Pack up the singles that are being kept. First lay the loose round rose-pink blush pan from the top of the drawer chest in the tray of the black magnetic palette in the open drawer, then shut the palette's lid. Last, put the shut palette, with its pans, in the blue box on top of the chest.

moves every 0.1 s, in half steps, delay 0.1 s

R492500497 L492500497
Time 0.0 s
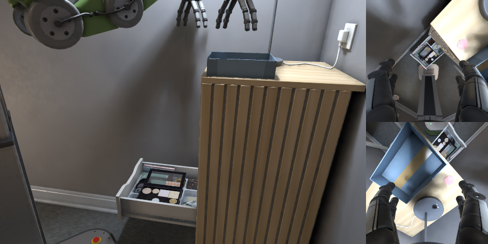C523 R551514493500600500444500583126t518426647i518574647m482574647r482426647e489476452 L512514541500600500556500417126t518574647i518426647m482426647r482574647e443475517

R490504505503496497500t500506500i500494500m500494500r500506500 L490510505504496499500
R485512518507490494500t500512500i500489500m500489500r500511500 L484524513512492496500
R481522529512486491500t500511500i500489500m500489500r500511500 L479540522518486496500
R478526537513482488500t500509499i500490499m500490499r500511499 L475548527524482494500
R474528542516478487500t500506500i500489500m500489500r500511500 L467554531524480492500
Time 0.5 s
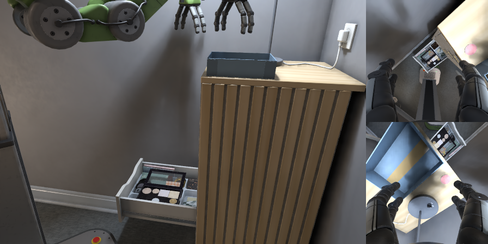C523 R549517497504600506439498579108t518438647i518562647m482562647r482438647e488482453 L510519545502600509562506421126t518574647i518426647m482426647r482574647e441483516

R473526544516478487500t500505500i500489500m500489500r500511500 L455562530524480492500
R473526544514478484500t500505500i500488500m500488500r500512500 L442564525524480492500
R473526544514478484500t500507500i500489500m500489500r500511500 L431564519522482491500
R477526540514478484500t500508500i500489500m500489500r500511500 L429558512517484494500
R479522535511482487500t500508500i500488500m500488500r500512500 L442544508512488496500
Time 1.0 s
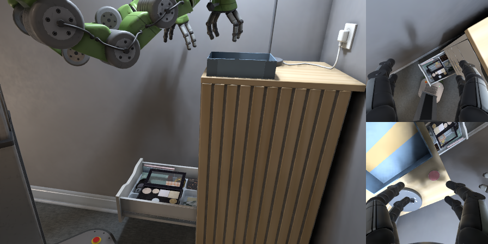C523 R544524509515597521424498565081t518448647i518545647m482545647r482455647e483501455 L498535552507595530575515435126t518574647i518426647m482426647r482574647e430509511

R484516526508488490500t500509500i500488500m500488500r500512500 L461528503507492498500
R493508512504494495500t500509500i500490500m500490500r500510500 L480514501
Rt500509500i500495500m500495500r500505500
Rt500511500i500496500m500496500r500503500 Le512514502
Rt500502500i500495499m500495499r500505499e504498501 L499498497e513514505
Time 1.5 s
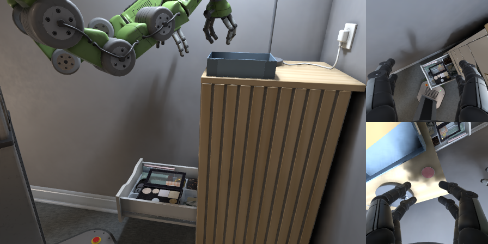C523 R542527514519595526419500559054t518462647i518532647m482532647r482468647e481511456 L491540553507594535578517440126t518574647i518426647m482426647r482574647e422519509

Rt500512498i500480495m500480495r500520495 Le509510503
Rt500504500i500499500m500499500r500501500
Rt500508499i500494499m500494499r500506499
Rt500499501i500510502m500510502r500490502
R494498498 L496500499
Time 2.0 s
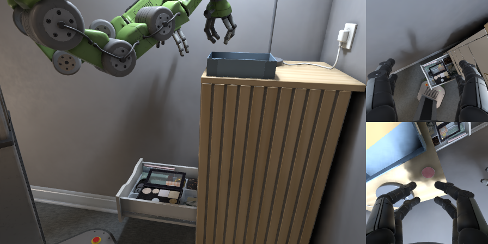C523 R542526514519595526419500559034t518472646i518523645m482523645r482477645e481510456 L491540553507594535578517440126t518574647i518426647m482426647r482574647e424521509

hold
hold
L496498499
hold
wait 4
R502522507
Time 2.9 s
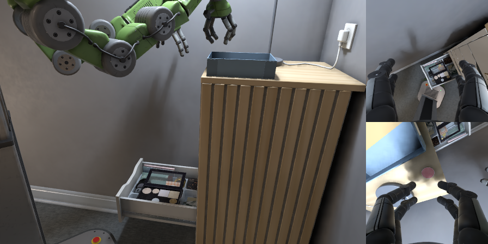C523 R542526514519595526419500559043t518470647i518530646m482530646r482470646e481510456 L491540553507594535578517440126t518574647i518426647m482426647r482574647e423521509

R506546517
R510566525
R512568526
R508566520
R503554510
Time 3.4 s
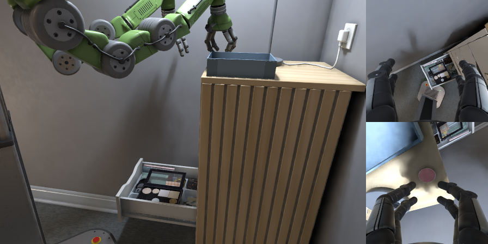C523 R544540519519595526419500559043t518470647i518530646m482530646r482470646e482518459 L491540553507594535578517440126t518574647i518426647m482426647r482574647e423521509

R497538501
R497524497 L495498496
R497512497
hold
hold
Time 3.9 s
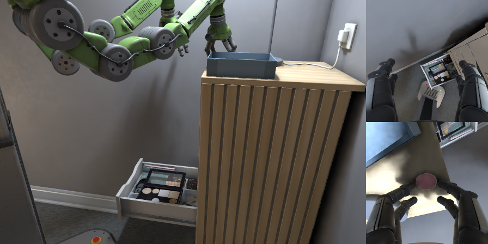C523 R544547520519594527419500559043t518470647i518530646m482530646r482470646e482525459 L490540553507594535578517440126t518574647i518426647m482426647r482574647e423521509

hold
Rt500505500i500496501m500495500r500505500
R501508496
Rt500505500r500505500
Rt500505500i500495500m500495500r500505500
Rt500505500m500495500r500505500
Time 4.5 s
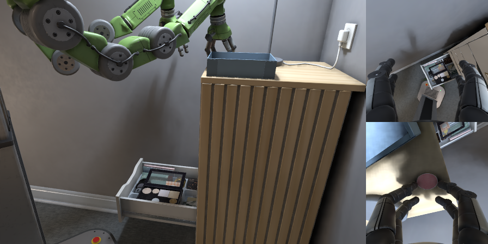C523 R544547520519595527419500559039t518474647i518529647m482525646r482475646e482525459 L490540553507594535578517440126t518574647i518426647m482426647r482574647e423521509

Rt500506500r500505500
Rt500506500i500495500m500495500r500505500
Rt500506500i500499500m500495500r500505500
Rt500501499r500505500
Rm500495500r500505500
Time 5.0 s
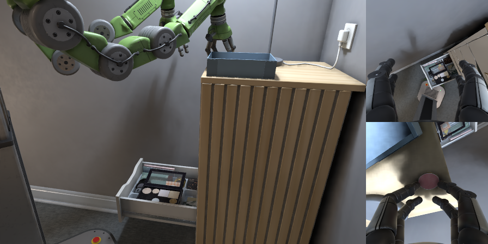C523 R545547520519595526419500559034t518480647i518530647m482518646r482482646e482524459 L491540553507594535578517440126t518574647i518426647m482426647r482574647e423521509

Ri500499500m500495500r500505500
Rm500495500r500505500
Rt501500500m500495500r500505500
Rm500495500r500505500
Rm500495500r500505500
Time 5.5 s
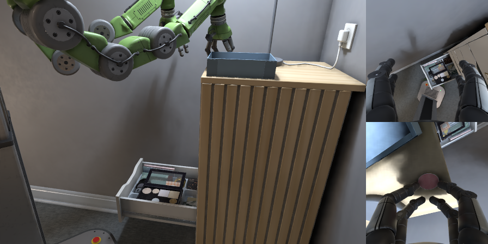C523 R545547520519595527419500559034t518478646i518529646m482511647r482490647e482525459 L491540553507594535578517440126t518574647i518426647m482426647r482574647e423521509

Rm500495500r500505500
Rm500495500r500504500
Rt500503499i500496499m500496498r500504498
Rt500506499i500491499m500493496r500508496
hold
Rt500505499i500491499m500493497
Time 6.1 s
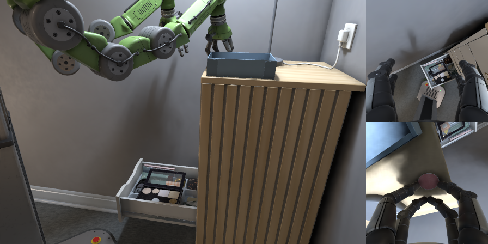C523 R545547520519595527419500559033t518479646i518528646m482507646r482494646e482525459 L491540553507594535578517440126t518574647i518426647m482426647r482574647e423521509

Rt500504499i500492499m500492497r500508497
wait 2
R499502497
R499496497
R499482497
R499468497
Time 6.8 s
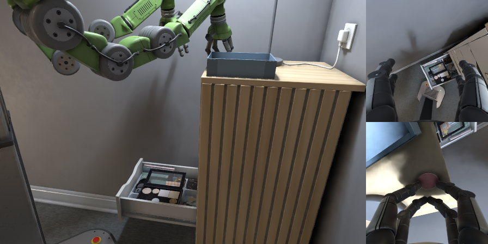C523 R545547520519595526419500559027t518482646i518525646m482506646r482495646e482524459 L491540553507594535578517440126t518574647i518426647m482426647r482574647e423521509

R497454497t500502500i500496499m500494498r500505498
R495452496t500501500i500497499m500495498
R497464497
hold
hold
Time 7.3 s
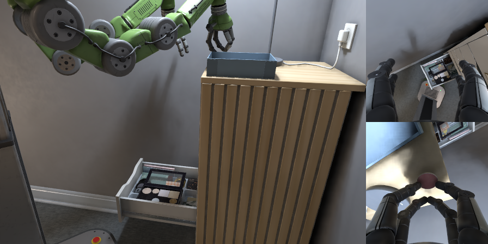C523 R545537520519595526419500559027t518482646i518525646m482507646r482494647e483517460 L491540553507594535578517440126t518574647i518426647m482426647r482574647e423521509

hold
R496498499
hold
hold
hold
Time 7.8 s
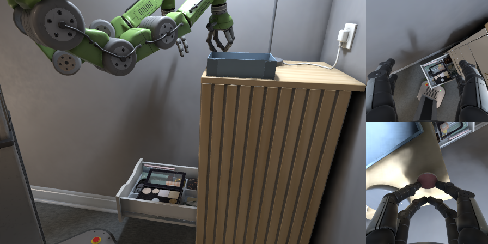C523 R545537520519595526419500559027t518482646i518524646m482507646r482494647e483517460 L491540553507594535578517440126t518574647i518426647m482426647r482574647e423521509

R496498499
hold
hold
R468502499498496499500 L477512498503498497500
R438508501499490497500 L454526498506494496500
R408512502497486497500 L428542499508490496500
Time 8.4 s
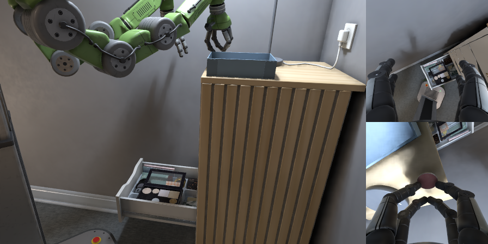C523 R542538520519595526418500557027t518482646i518524646m482507646r482494647e481518460 L489542553508593536579517441126t518574647i518426647m482426647r482574647e422522509

R392514503494482498500 L413548498508490495500
R387524501492480499500t500502499i500497499e435524487 L407556498508488495500
R389536495494480500500t500503499i500496499m500493497r500506497e430522476 L406558500508488495500
R398550488493480502500t500504499i500495499r500507497 L409558499508488495500
R407564481493480502500i500494498m500492496r500508496 L410562497508488495500
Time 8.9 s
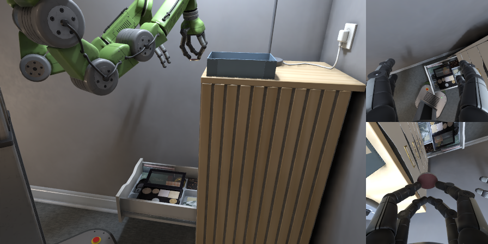C523 R515544520517595525410505544027t518482646i518524646m482507646r482494646e465526456 L467555553510590543585515449126t518574647i518426647m482426647r482574647e404542504

R418572474492480504500t500504498 L410560497508486495500
R422580469492482504500 L410558497507486494500
R427584467492482504500i500494499 L407558498505486491500
R430586466494482504500 L407558498505486491500
R432586464494482504500 L407558498503484491500
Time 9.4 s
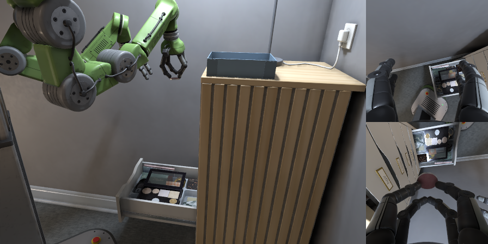C523 R495564514512597522404505528027t518482646i518525646m482506646r482495646e451541446 L444570553512586550591511460126t518574647i518426647m482426647r482574647e383561497

R434586465494482504500 L410558497503482491500
R434586465494482504500t500503499i500495498m500493497r500507497 L410556497502482490500
R434588465494482504500t500502500i500498499m500495498r500504498 L414554496499482491500
R434586465495482502500 L429544497499486491500
R434586465495482502500 L448532498500488494500
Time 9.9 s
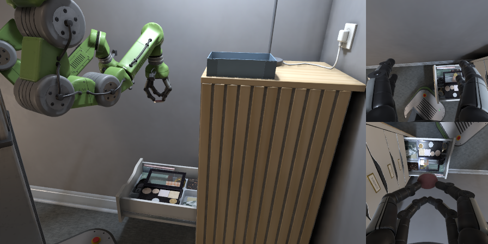C523 R478586505505598519401503512027t518482646i518525646m482506646r482494646e440556434 L421584553512584553596503474126t518574647i518426647m482426647r482574647e362574486

R434584465496482505500r500505498 L471516498
R436582466496482505500
R443574469497484503500
R454560475497488503500
R473534486
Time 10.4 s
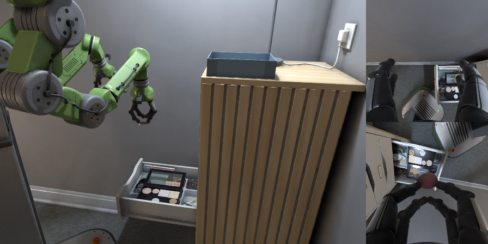C523 R462607497501599516400501497027t518482646i518525646m482506646r482494646e431568421 L416587553512584553597501477126t518574647i518426647m482426647r482574647e356576481

R489512494499498502500
hold
hold
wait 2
R503498499 L501498498
R504500499
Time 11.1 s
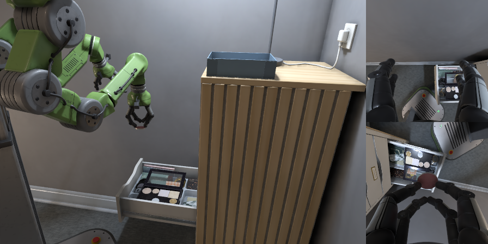C523 R460610496499599516400500495027t518482646i518525646m482506646r482494646e430570419 L416587553512584553597501477126t518574647i518426647m482426647r482574647e356576481

hold
hold
hold
R498500499 L500500500
R498506499 L500506500
R498514499e499508497 L498514499e512536509
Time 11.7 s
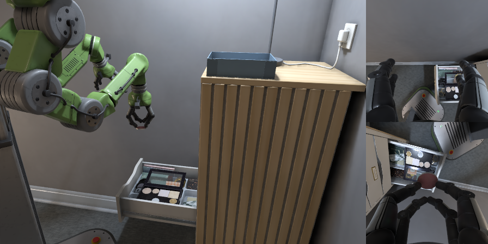C523 R460610496499599516400500495027t518482646i518525646m482506646r482494646e430570419 L417587553512584553597501477126t518574647i518426647m482426647r482574647e357576481

R499522497e499520497 L499522497e512546509
R499532497e501532498 L501532498e507546505
R500538500e500540500 L501538498e502538501
R501548498e500548500 L498548499e500548500
R501552498e500552500 L498552499e498552499
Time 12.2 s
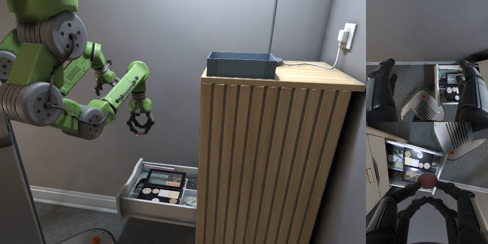C523 R460618496499599516400500495027t518482646i518525646m482506646r482494646e430576419 L417595553512584553597501477126t518574647i518426647m482426647r482574647e358585482

R501560498e499556497 L498560499e497554497
R498556499e499552497 L499556497e496552499
R498550499e498550499 L499550497e498548499
R498544499e500546500 L501544498e502546501
R499544497e500546500 L500544500e502546501
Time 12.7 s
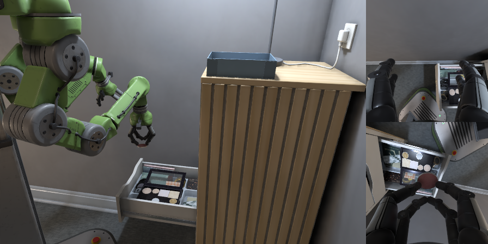C523 R460632496499599516400500495027t518482646i518525646m482506646r482494646e430590419 L417609553512584553597501477126t518574647i518426647m482426647r482574647e357599482

R499544497e500546500 L498544499e500546500
R500546500e500546500 L498546499e500546500
R500546500e500546500 L499548497e498546499
R498544499e500546500 L501544498e500546500
R499544497e500546500 L499544497e500546500
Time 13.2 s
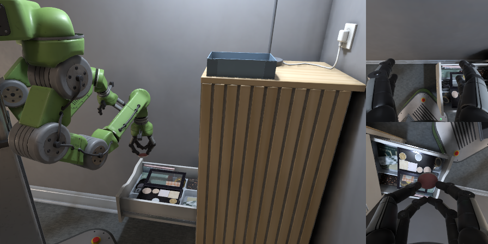C523 R460644496499599516400500495027t518482646i518525646m482506646r482494646e430601419 L417621553512584553597501477126t518574647i518426647m482426647r482574647e357610482

R499546497e500546500 L498544499e502546501
R501546498e500548500 L498546499e500548500
R500544500e500546500 L500546500e500546500
R500546500e500546500 L501546498e500546500
R498544499e500546500 L501544498e500546500
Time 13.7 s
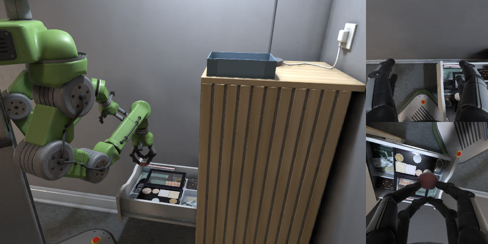C523 R460656496499599516400500495027t518482646i518525646m482506646r482494646e430614419 L417633553512584553597501477126t518574647i518426647m482426647r482574647e357623482

R498544499e500546500 L498544499e500546500
R498544499e500546500 L498544499e500546500
R501546498e500546500 L498544499e500546500
R501544498e500546500 L501544498e500546500
R500542500e500544500 L501544498e500544500
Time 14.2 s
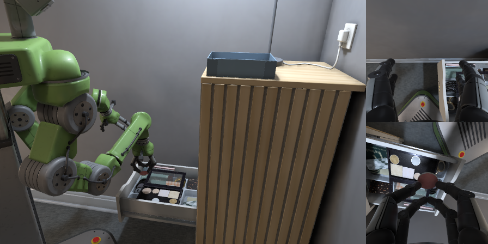C523 R460668496499599516400500495027t518482646i518525646m482506646r482494646e430625419 L417645553512584553597501477126t518574647i518426647m482426647r482574647e357634482

R498542499e500542500 L501542498e500544500
R498542499e500542500 L498542499e500542500
R499538497e500542500 L498538499e502542501
R500532500e500540500 L498532499e504540501
R500524500e502530501 L500522500e505532504
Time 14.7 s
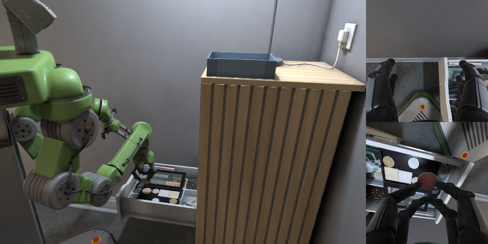C523 R460679496499599516400500495027t518482646i518525646m482506646r482494646e430637419 L417656553512584554597501477126t518574647i518426647m482426647r482574647e357646482

R500514500e500518500 L501514498e502518501
Le500506500
hold
L498500499
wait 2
R499528502504494499500
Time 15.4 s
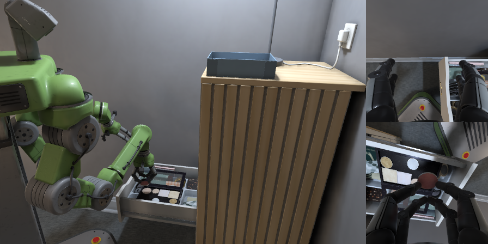C523 R460681496499599516400500495027t518482646i518525646m482506646r482494646e430641419 L417658553512584553597501477126t518574647i518426647m482426647r482574647e358650482

R501556504508488501500
R501576504510488502500
R501576504510488502500
R499568502i500496499r500506498
R500552500t500503499m500494497r500507497
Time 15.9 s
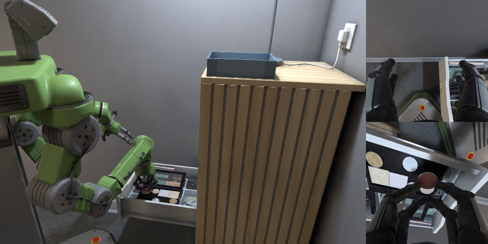C523 R460695497497598521401500487027t518482646i518525646m482506646r482494646e429647416 L417658553512584553597501477126t518574647i518426647m482426647r482574647e358650482

R501536498503500499500i500495499m500493497r500508497
R499522497t500502499i500497499m500495498r500505498
R498510499
R498504499
hold
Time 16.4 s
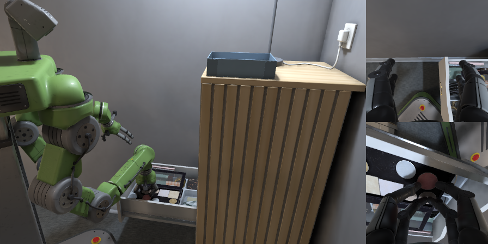C523 R460704497497597523401500486027t518482646i518525646m482507646r482494646e428649415 L417658553512584553597501477126t518574647i518426647m482426647r482574647e358650482

hold
Rm500496498
Rt500499500i500498500m500501499r500499499
Rt500495500i500500501m500512500r500488500
Rt500492501i500502501m500518501r500480501
Rm500517501r500482501
hold
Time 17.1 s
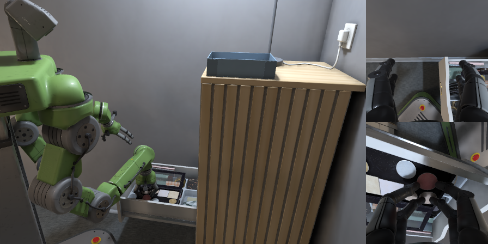C523 R460704497497597523401500486031t518477646i518524646m482516646r482485646e428649415 L417658553512584553597501477126t518574647i518426647m482426647r482574647e358650482

Ri500502500
Ri500501500
R500498500
R500488500
R500476500498500499500
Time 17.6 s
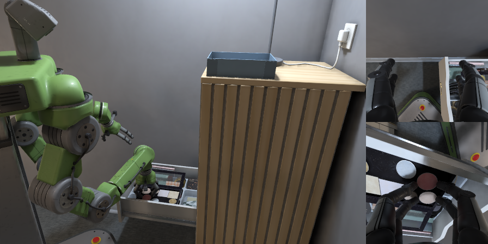C523 R460704497497597523401500486037t518474647i518527647m482526647r482474647e428649415 L417658553512584553597501477126t518574647i518426647m482426647r482574647e358650482

R499458508494496500500
R499444519490494498500
R499444527486492497500
R499454527484490498500
R498472518487494500500
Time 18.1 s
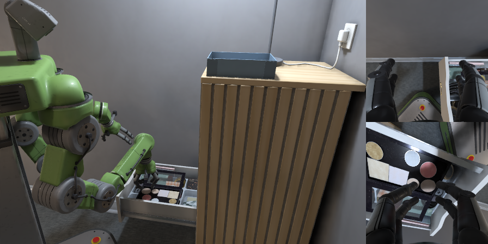C523 R460692501497599515402500481037t518474647i518527647m482526647r482474647e431645421 L417658553512584554597501477126t518574647i518426647m482426647r482574647e358650482

hold
hold
hold
hold
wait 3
R499500532502492501500t500504500i500495500m500496500r500504500
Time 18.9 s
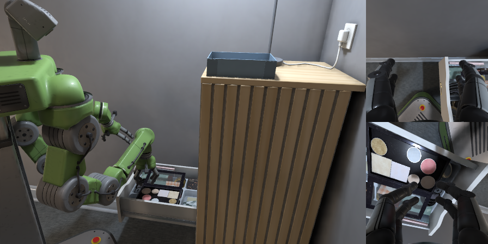C523 R460690503497599511402499480037t518474647i518527647m482526647r482474647e433643426 L417658553512584553597501477126t518574647i518426647m482426647r482574647e358650482

R497502565503482503500t500506498i500493498m500493498r500507498
R497502595504474506500t500503500i500498500m500498500r500503500
R496502609504472508500t500503499i500496499m500496499r500504499
R495500618505470508500t500508498i500489497m500489497r500511497
R495500618508470507500t500499500i500500501m500500501r500499500
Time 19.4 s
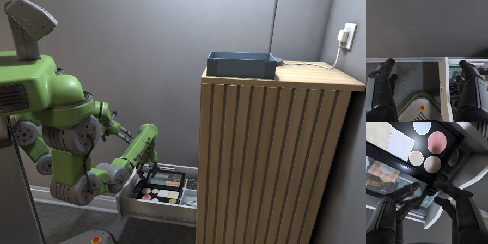C523 R459691520492599511407496464028t518478646i518522646m482522646r482479646e438640442 L417658553512584554597501477126t518574647i518426647m482426647r482574647e358650482

R495500618510470508500t500497501m500503501
R497504614510468508500
R496518586510466508500
R494532551512466507500i500501500
R492544510511474506500
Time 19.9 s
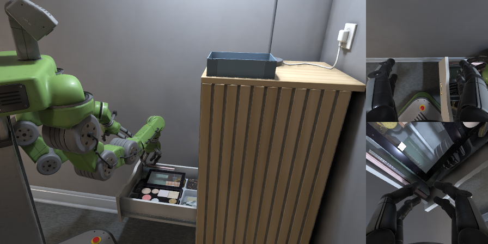C523 R458693548481597512421492439027t518478646i518522647m482521646r482478646e445627468 L417659553512584553597501477126t518574647i518426647m482426647r482574647e358650482

R494546483509484503500
R494540470
R495528468
R495496473501498498500
R495466473499496497500
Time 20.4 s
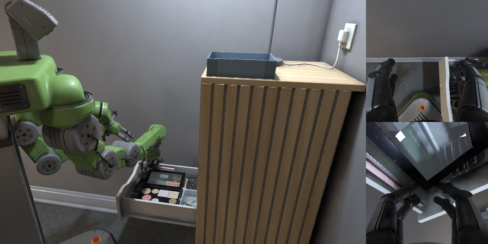C523 R456703546476596515430493429028t518478646i518522647m482522646r482478646e445632465 L417658553512584553597501477126t518574647i518426647m482426647r482574647e358650482

R495442468499488491500
R491438461498478487500
R491442456497470484500t500502500
R491448454495466483500
R494458453494464483500
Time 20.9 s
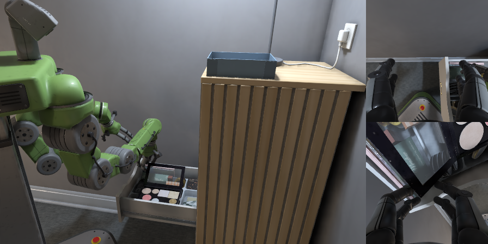C523 R455691537483598511440499420029t518478647i518522647m482522646r482478646e441633457 L417659553512584553597501477126t518574647i518426647m482426647r482574647e358650482

R494464453494462483500
R493468450492462482500
R495470445491464484500
R502474437492468486500
R513478430495474492500
